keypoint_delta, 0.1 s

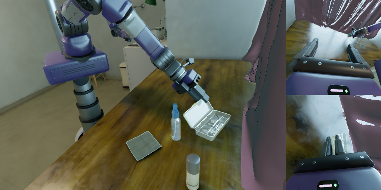R 195 332 562, 64 74 -20, 55 -62 -55, 15. L -45 161 1173, 73 16 -66, -64 -18 -75, 94. Camera 1164, -5 45 89, 99 11 0

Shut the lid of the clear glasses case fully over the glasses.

R506494493492504508489513511 L500500500
